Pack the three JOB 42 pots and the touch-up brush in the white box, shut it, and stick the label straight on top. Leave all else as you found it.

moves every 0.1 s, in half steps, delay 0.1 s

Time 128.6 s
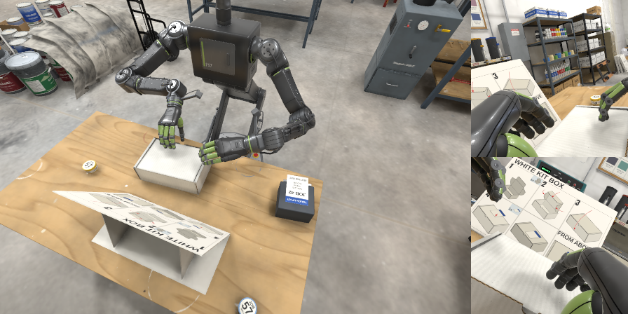C552 R443664402509586450478453415072t515502624i521591625m504587625r487592622l473593608e377649483 L481654378436573524574551544058t515490624i521417625m504417625r488416622l472414609e573662428

R488442513m500504500e486462495
R492462509m500503500
R496482504
hold
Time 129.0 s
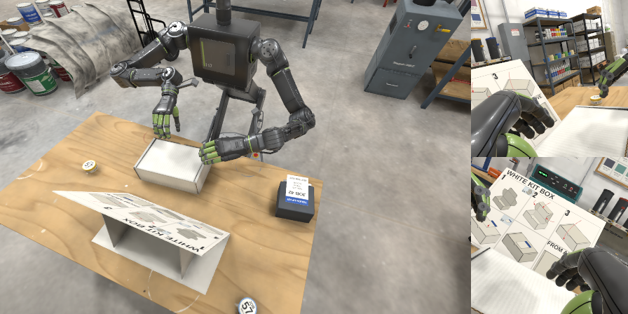C552 R441656404509586450478453415074t515502624i521591625m504591625r487592622l473593608e375644483 L481654378436573524574551544058t515490624i521417625m504417625r488416622l472414609e573662428

hold
R496498504499502499500 L504498501499498501500t500498500i500502500m500501500r500501500l500501500
R476496508498510490500 L530502503492486500500t500488500i500512500m500512500r500512500l500512500
R454492514497518480500 L557508507487476499500t500488500i500512500
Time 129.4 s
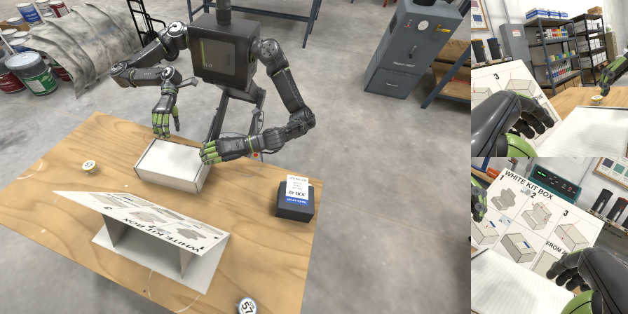C552 R440656404509586450476453415074t515502624i521591625m504591625r487592622l473593608e375644483 L482654378435573522573552544055t515489624i521419625m504418625r488417622l472416609e573662429

R445490520495522476500 L571510509484470499500t500489500i500512500m500512500r500512500l500510500
R443490520493522475500 L572510507482468499500t500492500i500504500m500505500
R443492517493522475500e478502550 L572510507483470498500t500498500i500504500m500504500r500505500l500505500
R444492516496522475500e479496546 L571512506483470498500t500497500
